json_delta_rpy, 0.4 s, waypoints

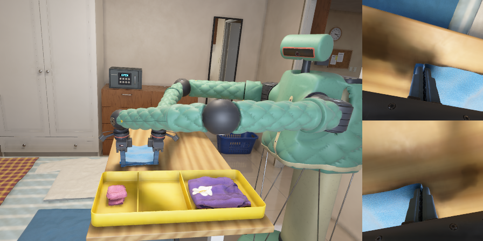R 774 19 22, 5 -4 -100, -1 100 -4, 3. L 925 26 23, -6 -4 -100, 2 -100 3, 2. Base. Camera 861 1107 546, -17 -95 -28, -98 16 7

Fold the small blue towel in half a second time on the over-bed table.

{"right": {"position": {"x": 0.4, "y": 0.4, "z": 0.2}, "rotation": {"roll": -0.3, "pitch": 0.2, "yaw": 0.1}, "grip": 0.04}, "left": {"position": {"x": 0.1, "y": -0.4, "z": 1.4}, "rotation": {"roll": -0.4, "pitch": 0.0, "yaw": 0.1}, "grip": 0.04}, "base": {"forward": 0.0, "left": 0.5, "turn_left": 0.0}}
